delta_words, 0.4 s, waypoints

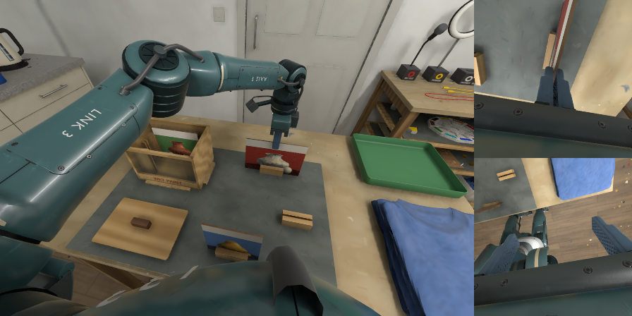R 352 9 101, 0 100 0, 98 0 -22, 110. L 121 385 451, 0 100 0, 22 0 98, 3. Base. Head 13 45. Camera 522, 0 70 71, 100 0 0

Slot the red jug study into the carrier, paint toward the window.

L left 23 up 128 away 1 close 3 E499500
